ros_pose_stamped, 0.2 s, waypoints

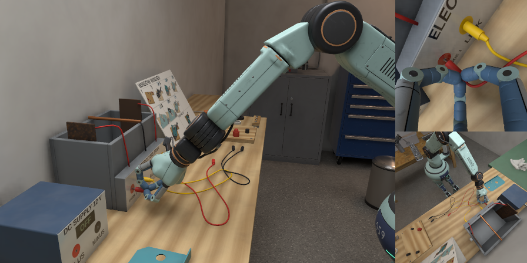R 694 -23 49, 63 -22 -75, -76 6 -65, 3, tips 0 -9 130, 10 3 133, -9 3 134. Camera 516 731 470, 5 -95 -31, -100 -6 1
pose: {position: {x: 0.6944, y: -0.0228, z: 0.0485}, orientation: {x: -0.613, y: 0.706, z: -0.308, w: 0.176}}
gripper: {position: 0.0027}
thumb: {thumb_x: 0.0000, thumb_y: -0.0086, thumb_z: 0.1298}
index: {index_x: 0.0097, index_y: 0.0031, index_z: 0.1334}
middle: {middle_x: -0.0088, middle_y: 0.0029, middle_z: 0.1335}

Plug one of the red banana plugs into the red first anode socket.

pose: {position: {x: 0.7020, y: -0.0255, z: 0.0496}, orientation: {x: -0.607, y: 0.696, z: -0.331, w: 0.193}}
gripper: {position: 0.0000}
thumb: {thumb_x: 0.0000, thumb_y: -0.0088, thumb_z: 0.1300}
index: {index_x: 0.0025, index_y: 0.0016, index_z: 0.1286}
middle: {middle_x: -0.0016, middle_y: 0.0014, middle_z: 0.1289}
